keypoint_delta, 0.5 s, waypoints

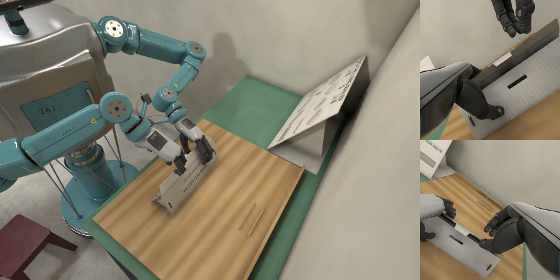R -79 535 399, 11 98 14, 85 -2 -53, 18, tips 15 31 125, 21 63 126, 4 64 125. L -17 621 491, 20 92 -35, -77 37 51, 49, tips 15 -15 124, 21 -80 126, 5 -80 125. Camera 673, 3 73 68, 100 -4 0

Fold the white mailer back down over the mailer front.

R507509495493500505500501498t500500500i500500500m500500500 L495518504511496493491504506t499500500i500502500m499501500
